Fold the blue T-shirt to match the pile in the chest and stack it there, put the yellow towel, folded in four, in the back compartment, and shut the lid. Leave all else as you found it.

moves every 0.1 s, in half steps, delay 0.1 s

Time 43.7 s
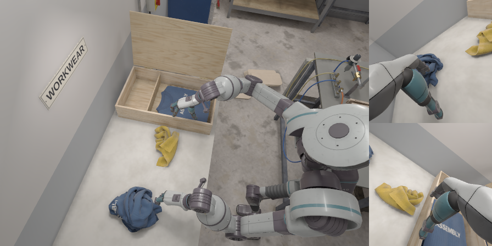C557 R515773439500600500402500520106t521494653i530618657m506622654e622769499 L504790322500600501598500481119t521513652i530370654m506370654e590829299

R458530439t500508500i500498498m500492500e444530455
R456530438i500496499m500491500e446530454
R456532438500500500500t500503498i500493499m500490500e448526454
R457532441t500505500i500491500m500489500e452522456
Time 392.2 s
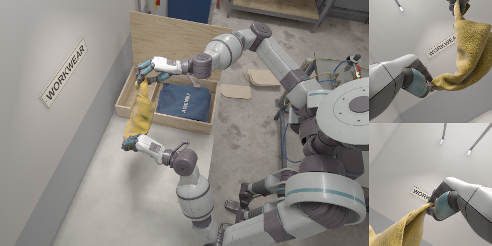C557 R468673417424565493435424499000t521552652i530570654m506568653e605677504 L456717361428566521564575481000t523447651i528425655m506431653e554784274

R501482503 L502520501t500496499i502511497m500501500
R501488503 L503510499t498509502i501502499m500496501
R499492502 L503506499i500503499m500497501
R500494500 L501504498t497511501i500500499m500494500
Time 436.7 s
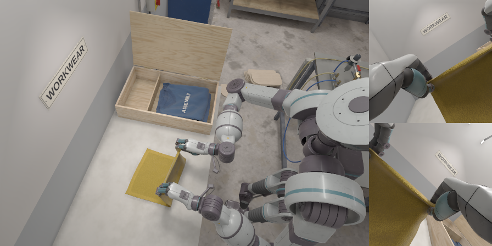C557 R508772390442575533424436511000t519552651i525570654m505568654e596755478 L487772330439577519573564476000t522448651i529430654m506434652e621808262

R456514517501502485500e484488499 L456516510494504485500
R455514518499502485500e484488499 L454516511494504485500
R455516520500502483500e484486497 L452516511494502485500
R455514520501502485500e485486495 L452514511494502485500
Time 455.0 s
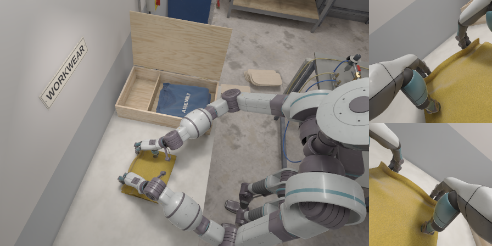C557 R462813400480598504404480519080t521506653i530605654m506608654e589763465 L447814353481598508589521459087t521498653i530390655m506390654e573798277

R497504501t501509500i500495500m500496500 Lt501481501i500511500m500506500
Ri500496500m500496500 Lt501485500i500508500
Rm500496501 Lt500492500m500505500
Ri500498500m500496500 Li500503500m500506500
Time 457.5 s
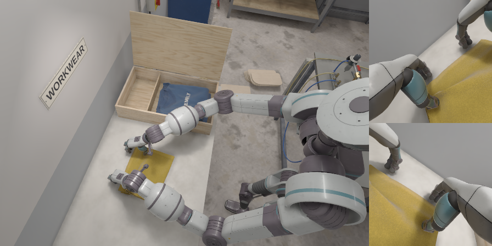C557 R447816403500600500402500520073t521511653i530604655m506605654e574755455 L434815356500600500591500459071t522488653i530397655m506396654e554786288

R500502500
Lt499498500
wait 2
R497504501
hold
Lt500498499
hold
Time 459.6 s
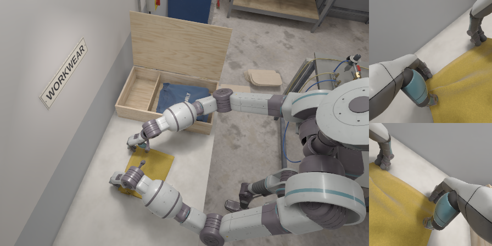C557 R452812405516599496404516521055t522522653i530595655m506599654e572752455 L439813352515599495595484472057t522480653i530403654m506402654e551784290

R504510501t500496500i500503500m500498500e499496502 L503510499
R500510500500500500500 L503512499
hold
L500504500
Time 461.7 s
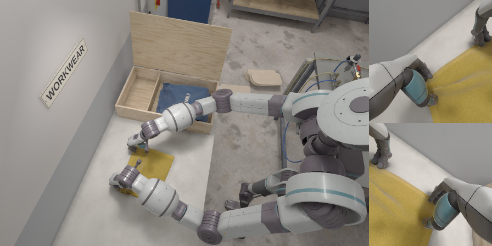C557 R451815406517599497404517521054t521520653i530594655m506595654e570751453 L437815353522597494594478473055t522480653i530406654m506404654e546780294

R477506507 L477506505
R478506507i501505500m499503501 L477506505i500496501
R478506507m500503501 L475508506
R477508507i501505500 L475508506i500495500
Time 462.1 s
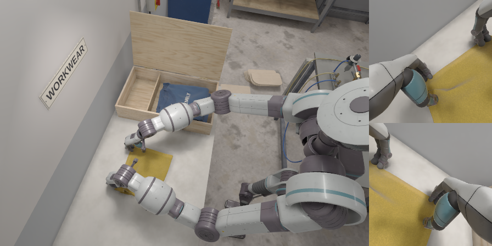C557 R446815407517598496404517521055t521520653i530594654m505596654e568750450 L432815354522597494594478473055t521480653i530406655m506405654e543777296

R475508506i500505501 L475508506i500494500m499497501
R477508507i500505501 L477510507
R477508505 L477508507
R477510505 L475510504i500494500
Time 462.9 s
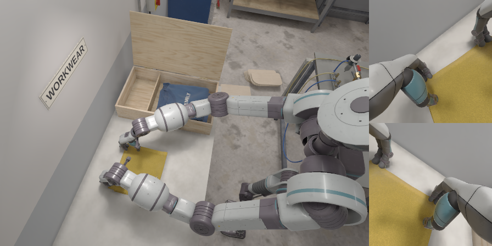C557 R438815409517599496404517521056t521520653i530596654m506596654e562747443 L423815356521598494594478472055t522480653i530404654m506405654e537770302

Lm500496501
Ri501505501 L494510500
hold
hold
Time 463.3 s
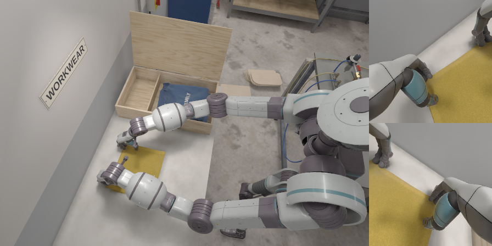C557 R436815410516599497404517521057t521520653i530597655m506597655e561746442 L421814357521598494594478472056t522480653i530404655m506404655e536769302

R496510501m500501501 L497510501i501495500e496496494
Ri500504500 Le489488477
Le481480462
Li501495501e480474455
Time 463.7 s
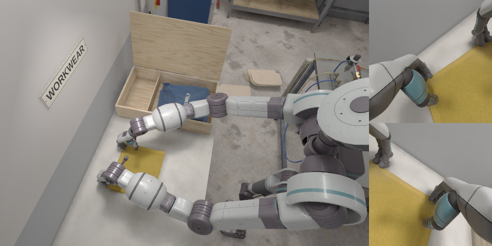C557 R436815410516599497404517521057t521520653i530597655m506597655e561746442 L421814357521598494594478472057t522480653i530403654m506403655e534767298

Le479470457
L498512499e478468459
Ri500503500 Le478466461
Rm500501500 Lm500498500e478464465
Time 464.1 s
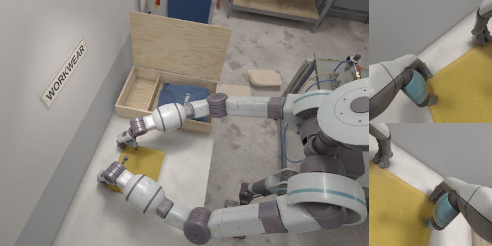C557 R436815410516599497404517521057t521520653i530597655m506597655e561746442 L421814357520598494594479472057t522480653i530403655m506403655e530760289

L499512497i500496500e480462467
L499514497m500499500e478462471
Le479460474
Ri501502501 Le478458478
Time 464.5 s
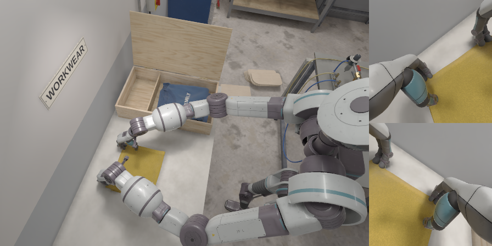C557 R436815410516599497404517521057t521520653i530597654m506596655e561746442 L421814357520598494594479472056t522480653i530404654m506403654e525752282

Rm501501500 Li500496501e479456480
L499514496e480456485
L499514496m499499501e479456486
Ri500502500m500501500 Le480458491
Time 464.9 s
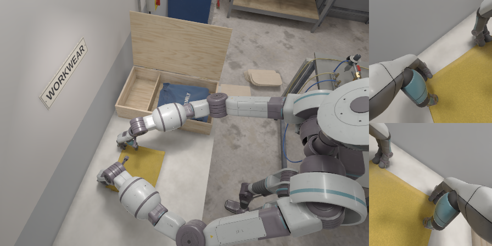C557 R436815410516599497404517521057t521520653i530597655m507597654e561746442 L421814357520598494594480472057t522480653i530403655m506403654e521742277

L499514496500498494500
hold
Rm499500500 Li500497500m501500500
hold
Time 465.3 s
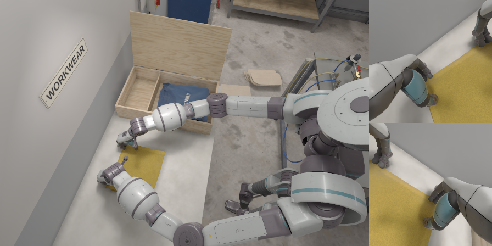C557 R436815410516599497404516521057t521520653i530596655m506597654e561746442 L421814357521598495594479472057t522480653i530403655m505403655e520739276

Ri499502500
Rt500499500i500503500m500501500 Lt500501500i499496500m500499500
R501498498500496500500 L503504497498506499500e499494491
R503484497501488504500i500504500m500502500 L505490498499512504500m500498500e499490478
R508474494500484506500t500499500m500502500 L506480502500516506500t500502500i499496500m500497500
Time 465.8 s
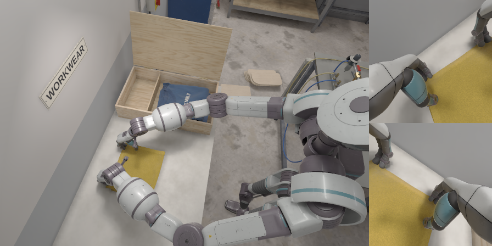C557 R436814410515599497403516519058t521519653i530598655m506597654e562747444 L421814357519598494593480470058t521481653i530401655m506403654e520739273

R511470491500484506500t500498500i500501500 L504472506502518507500
R520480484498478506500i500499500 L509478511504522506500i500501500m500499500
R526494479497470503500 L511492512503528503500t500501500i501502500
R528502474497466501500 L511502518504534501500
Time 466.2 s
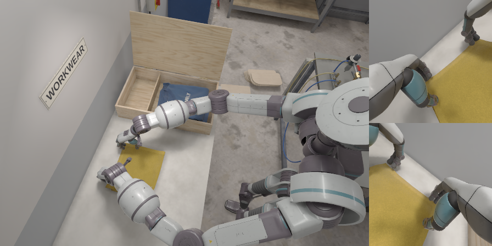C557 R439808407510599499401510504061t521517653i530600655m506599654e566748451 L422808359513599494588486456062t521482653i529399655m506400654e520738270

R529502472497466501500t500499500m500501500 L507504522504534499500t500501500
R532504469497464501500 L509506522504534499500
R534504469496464501500i500501500 L512504521504534499500t500501500
R536504470496466501500t500499500e513502517 L510502520504534499500t500501500
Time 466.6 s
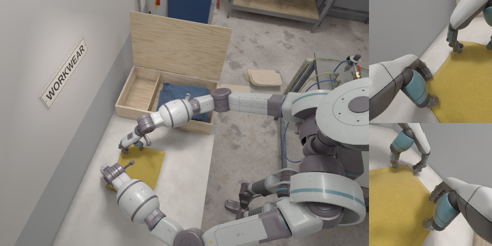C557 R445808401509600501403509478062t521517653i530599655m506600654e570749455 L424808363510599493574488434062t521483653i530400655m506400654e520738271

R534502469497466501500m500501500 L509504522504534499500t500501500i500499500m500499500
R532502469497466501500 L510506525504534499500t500501500
R534506469496466501500t500499500i500501500 L509506522504534501500
R534504469496466501500 L510504520504532501500t500501500m500499500e495500521
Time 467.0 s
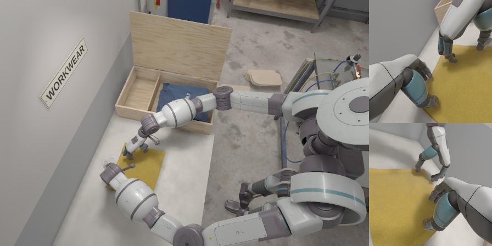C557 R452808394507600502411507454064t521516653i530600655m506600654e573750458 L426808368508599493555490417064t521484653i530400655m506400654e520740276

R532500469496466501500 L509502522504532499500t500501500e493498525
R532500469497466501500t500499500i500501500m500501500 L510502520504534499500t500501500i500499500e495500532
R534506469497466501500 L512506521504534499500
R534500469497464501500t500499500i500501500m500501500 L509500522504534501500t500501500i500499500m500499500
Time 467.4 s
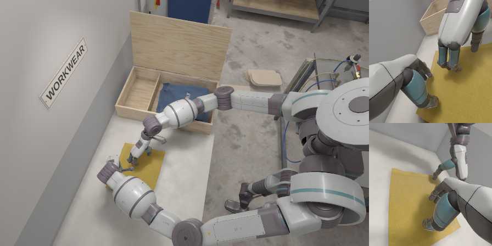C557 R458808389505600501424505435065t521515653i530601655m506601654e574751459 L428808372506600494536493407065t521485653i530399655m506399654e519739280

R534502469498466499500 L507502522504534501500
R534504469496466499500t500499500i500501500m500501500 L509506522504534501500t500502500i500499500m500499500
R534502469496466501500 L509502522502534501500t500501500
R531500471497466501500t500498500i500501500m500501500 L509500522503534499500t500501500i500499500m500499500
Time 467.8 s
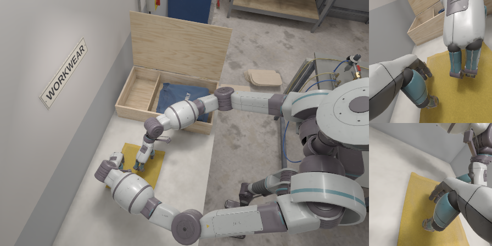C557 R466808381503600501446502416067t521515653i530602655m506602654e574753458 L430809377503600497508496400067t521486653i530398655m506398654e518739291

R531500471497466501500t500499500 L509500522504534499500
R531502473497466501500t500499500i500501500m500501500 L508504520504532501500t500501500i500499500m500499500
R527506476497466501500 L507508515502532501500
R519512481498476499500 L504512512500522500500
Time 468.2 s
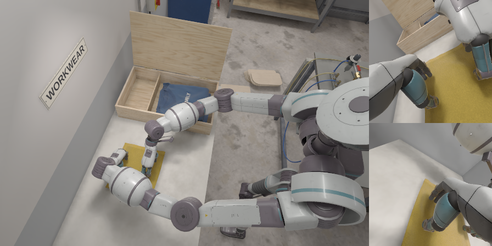C557 R473808375501600500469500405069t521513653i530603655m506603654e574754456 L432809382501600499483499402069t521486653i530397655m506397654e517736304

R513518488e498502495 L503518510
R506524494 L503524503
R503526499 L501526498500500500500
R500520500 L500516500
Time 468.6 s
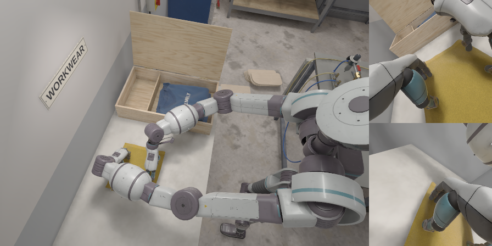C557 R475812373501600500476500403069t521513653i530603655m506603654e574755455 L432813383501600499476499403069t521487653i530397654m506397654e518736310

R500508500 L500508500
hold
hold
hold
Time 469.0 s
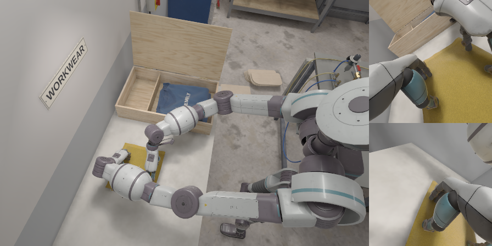C557 R475814373501600500476500403069t521513653i530603655m506603654e574755454 L432814383501600499476500403069t521487653i530397654m506397654e518736310

R502508501499500502500 L500506500
R502516501 L500512500504500501500
R502520501499500502500 L502516501506500500500
R500518500499500502500 L501514498
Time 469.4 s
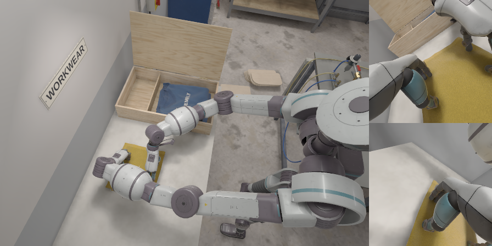C557 R475816373500600499476499403069t521513653i530603655m506603654e575757454 L432816384501600501476501403069t521487653i530397654m506397654e518737310

R500518500t501499500 L501514498502500501500t501500500
R499514502m500501501 L500512500i500499500
R499512502
R499510502i500501500 L498510499501500498500t502500501m500499501
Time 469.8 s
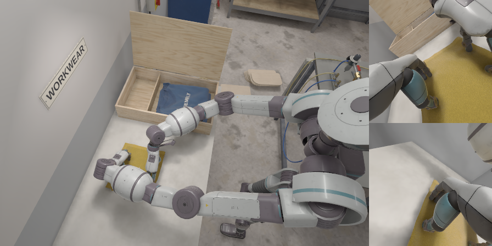C557 R475816373499600499476499403069t521513653i530603654m506603654e575757454 L432816384500600502476502403069t520487653i530398654m506397654e518738310

hold
Rt501499501 Li500498501m500498501
Rt502499501m501502501 Lt502500500
Lt503500500i500498500m500498500
Rt502500500i501499500m501500500 Lt502500500i500499500m500501500
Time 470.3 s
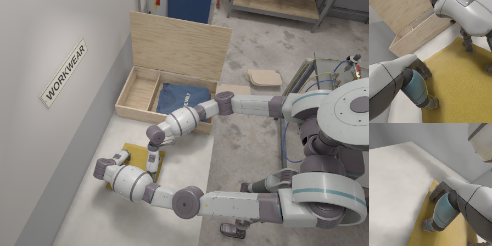C557 R475816373499600499476499403069t521513653i530603654m506603655e575757454 L432816383500600502476502403069t520487653i530397655m506397655e518738310

R499510502t501502500i500498500m500499500 L500508500t501498500i500501500
R499508502t501512499i500492500m500496499 L500506500t501487499i500507499m500505499
R499506502t502521498i500486499m500493499 Lt502478498i500513499m500507499
Rt502526497i500483499m500491499 Lt502473496i500517498m500510498
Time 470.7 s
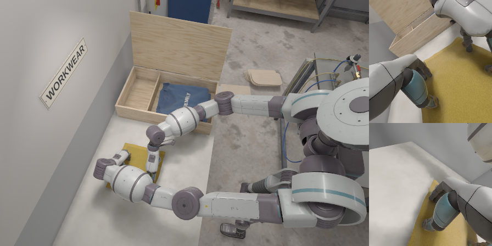C557 R475816373499600499476499403056t521521653i530596654m506599654e575757454 L432816383501600502476502403055t521478653i530403654m506402654e518738309

R499506502t502525496i500483498m500489499 L498504499t502476496i500517498m500511499
R499504502t501513497i500490498m500491499 Lt501488498i500510499
Rt500502500i500497499m500496500 L500504500t500499500i500503499m500503500
Rt499488502i500507501m500503501 Lt499513503i500493501m500496501
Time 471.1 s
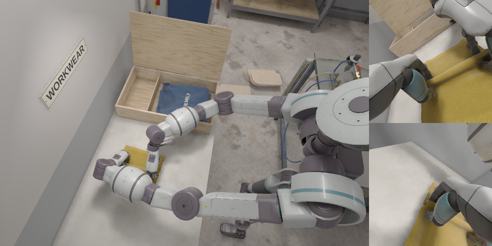C557 R475816373499600499476499403023t523542650i530582652m506588652e575757455 L432816383501600503476503403023t523458650i530417653m506412653e518738309

Rt499480503i500512502m500507502 Lt499520504i500488502m500493502
Rt499480503i500512502m500507502 Lt499520503i500488502m500493502
Rt499484502i500510501m500506501 Lt499516501i500491501m500494501
Rt500489501i500507501m500504501 Lt499512500i500494500
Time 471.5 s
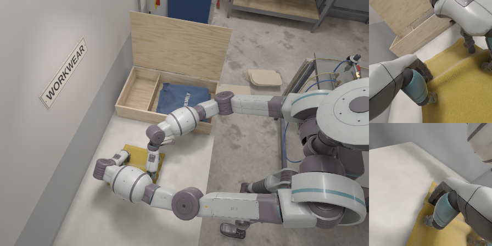C557 R475816373499600499476499403050t521523653i530594654m506594654e575757455 L432815384501600503476503403050t522476653i530406655m506405655e518738309

R500508500 Li500495500m500497500
Rt500499500i500501500m500501500 Lt500501500i500499500m499500500
Rt500504500i500498500m500499500 L500510500t501496500i500501500m500501500
R500510500t501516498i500491499m500495499 Lt501483499i500509499m500505499
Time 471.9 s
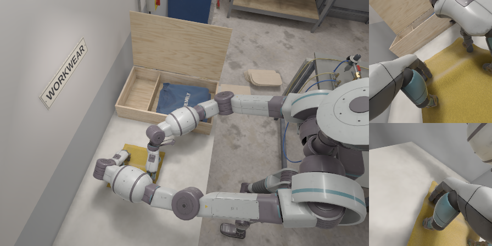C557 R475816373499600499476499403059t521517653i530598655m506597654e575757454 L432815383501600503476503403060t521482653i530402655m505403655e518738310

Rt502529495i500483497m500491498 L500508500t502471495i500518497m501509498
Rt503537491i500477495m500488497 Lt503464491i500522495m500512497
Rt503528492i500481496m500489498 Lt503473492i500519496m500512498
Rt501512497i500490498m500492499 Lt501489498i500510499
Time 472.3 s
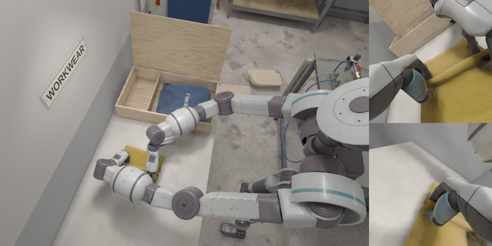C557 R475817373500600499476499403013t523549648i530579652m506585652e575757454 L432816383501600503476503403011t524450647i530422651m506416652e518738310

Rt500501501i500495500m500496501 L500504500t499501502i500503501m500504501
R501506503t500496503i500499501 L501506498t499505503i500500501m500501501
R502508501t500494503i500500501m500499502 L500508500t499506503i500500501m500501501
R500510500t500495502m500499501 L500510500t499506503i500499501m500501501
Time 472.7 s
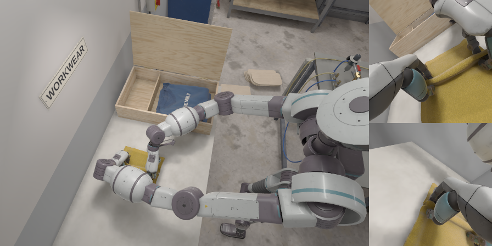C557 R475816373499600499476499403014t522546650i530579653m506582653e575757454 L432816383501600503476503403012t523453650i530422653m506418653e518738310

Rt500495502m500499501 Lt499506502i500498501
Ri500501501
Rt500494502i500502501m500501501 Lt499507502i500496501m500499501
Rt500490502i500506501m500504501 Lt499511502i500493501m500496501
Rt500487502i500509501m500507501 Lt499515502i500490502m500493501
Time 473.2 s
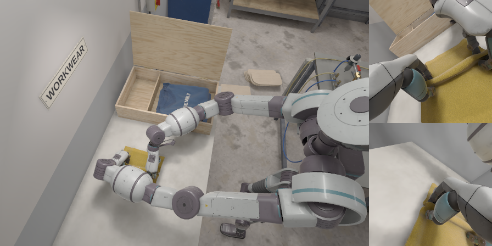C557 R475816372499600499476499403018t522541652i530579654m506581654e575757454 L433816384501600503476503403016t522457651i530422653m506419654e518738310

R499508502t500487501i500509501m500507501 L499510497t499515502i500491502m500493501
Rt500487501i500507501m500507501 Lt500514501i500492501m500494500
Rt500489500i500506500m500505500 L497508497t500512501i500493500m500496500
R499508502t500491500m500504500 Lt500510501i500494500
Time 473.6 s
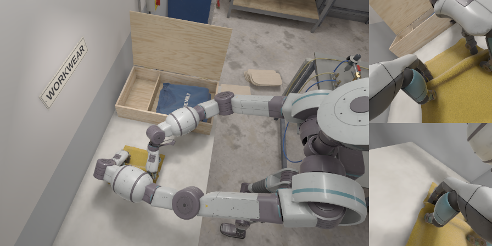C557 R475816373499600499476499403037t522530653i530587655m506587654e575757454 L433816384501600503476503403036t521469652i530414654m506412654e518738310

Rt500497501i500501501m500501501 Lt500504501i500498500
Rt500502500i500499500 Lt500501501
Rt501515498i500492498m500496499 Lt501490499i500505500m500502500
Rt502527493i500484495m500492497 L498508499t502478495i500513497m500507498
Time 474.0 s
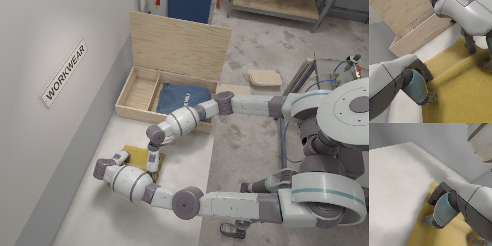C557 R475816373499600499476499403041t521527653i530588655m506589655e575757454 L432815384501600503476503403041t521472653i530411654m506410654e518738310

Rt503532491i500481495m500490497 L500508500t503467490i500521495m500511497
Rt502520494m500492498 Lt502473491m500510497
Rt501508498i500493499m500496500 Lt501490497i500508498m500505499
Rt501502500i500496500m500499501 Lt500497500i500504500m500502501
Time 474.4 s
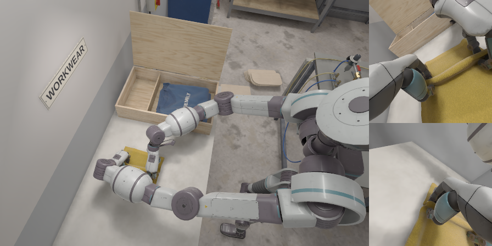C557 R475817373499600499476499403010t522548649i530577652m506580652e575757454 L432816383501600503476503403008t523451648i530424652m506420651e518738309

R500508500t500498501i500499501 L500506500t499502502i500501501m500500502
Rt500496502i500500501m500500501 L500508500t499504502i500500501
Rt500496502i500501501 L500510500t499504502
R500510500t500496502m500501501 Lt499504502i500499501
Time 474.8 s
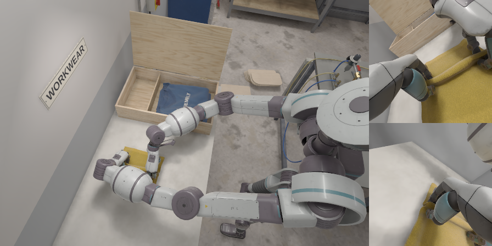C557 R475816373499600499476499403013t522545650i530577653m506579653e575757454 L432816383501600503476503403011t523453650i530423653m506420653e518738310

Rt500496501i500501501 Lt499504502m500500501
Rt500495501i500502501m500501501 Lt499505502i500498501m500499501
Rt500493501i500504501m500502501 Lt499509502i500496501m500498501
Rt500491502i500505501m500504502 Lt499511502i500494501m500496501
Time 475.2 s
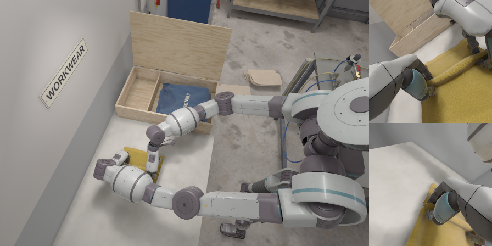C557 R475816373499600499476499403017t522542652i530577654m506579653e575757454 L432816384501600503476503403014t522456652i530423654m506420654e518738310

R499510502t500491502i500506501m500504501 Lt499511501i500494501
Rt500492502i500506501m500504501 L499510497t499511501i500494501m500497501
R499510502t500492501m500504501 Lt499510501i500495501m500497501
R499508502t500492501i500504500 L499508497t500509501i500495500
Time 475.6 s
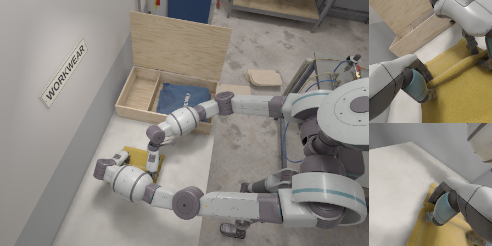C557 R475816373499600499476499403026t521536653i530582654m506583654e575757454 L433816384501600503476503403027t521465653i530419654m506417655e518738310

Rt500496501i500501500m500501501 L498508499t500504501i500498500m500501500
Rt500501500 Lt501496500i500503500
Rt501511498i500493499m500497499 Lt501485497i500510498m500505498
Rt502521494i500487497m500494498 L498508499t502474493i500516496m500508497
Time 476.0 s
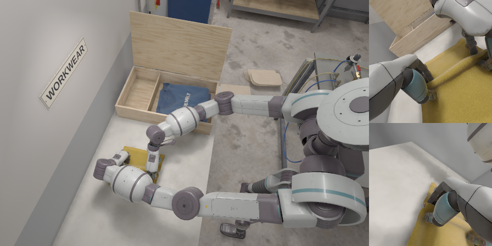C557 R475816373499600499476499403026t521535653i530582654m506583654e575757454 L432815383501600503476503403023t522463653i530421654m506418654e518738309

R498508499t503527491i499483495m500491497 Lt503472490i499518494m500510496
Rt503526490i499483494m500491497 Lt503478492i499515495m500508498
Rt503523491i500484494m500493498 Lt502479492i499515495m500507499
Rt503523491i500484494m500493498 Lt503477491i500516495m501507499
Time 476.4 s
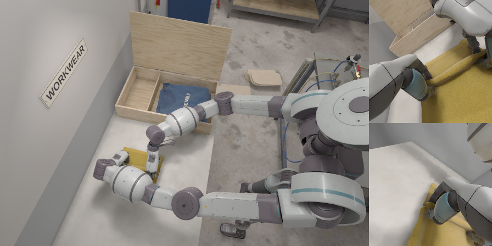C557 R475816373499600499476499403008t522548650i530575653m506577652e575757454 L432816383501600503476503403006t522452650i529426653m506425653e518738309

R499508502t503523490i500483494 L500508500i500517494m501507498
Rt503523490m500492497 Lt502480492i500516495
R502510501t503522492m500492498 Lt501484494i500513496m500505498
Rt503521492i499484495m501493498 L500510500t501488496i500510497m500504499
Rt502519493i499485495 Lt500492498i500507498m500503500
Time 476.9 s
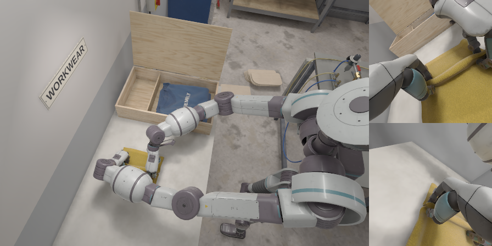C557 R475816373499600499476499403007t522548650i530575653m505576653e575757454 L432816384501600503476503403006t523453651i530427653m506426653e518738310

Rt502517494i500486496m500494498 Lt500496499i500505499m500501500
hold
Rt503525490i500481493m500491497 Lt500488496i500509497m500504499
Rt503527489i499480493m501490497 Lt501480493i499514495m500507498
R499510502 Lt503472488i499519492m500509496
R499508502i499480492 L499508497t503472488i499520492m500509496
Rt504528488i500479492m500490496 Lt503472488
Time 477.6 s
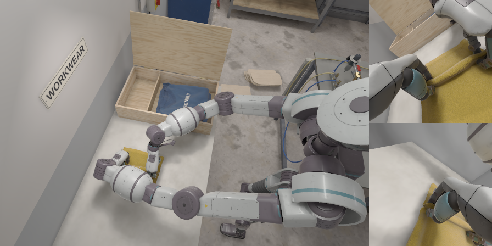C557 R475816373499600499476498403007t522547651i529574654m506575653e575757454 L433816384501600503476503403005t522453651i529427654m506427653e518738310

hold
Lt503472488
Rm501489496 Li501521492m501509497
Lt503472488
Lm501510496
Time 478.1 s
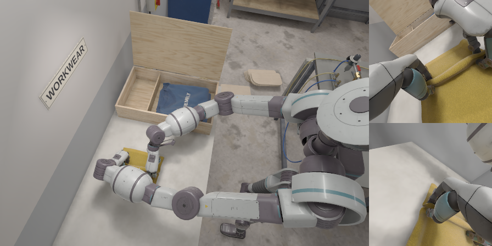C557 R475816373499600499476498403006t522547651i530573654m506575654e575757454 L432816384501600503476503403005t523453651i531428654m506428654e518738310

Rt503529488 Lt503471488
Li498521491
R501508503 Li498522491
R501494503i499478491 L503494499501500498500t503470487m500510496
R503476503503498499500t503529487 L504476501503498499500
R505462504505498498500m500488495 L506462502504498499500
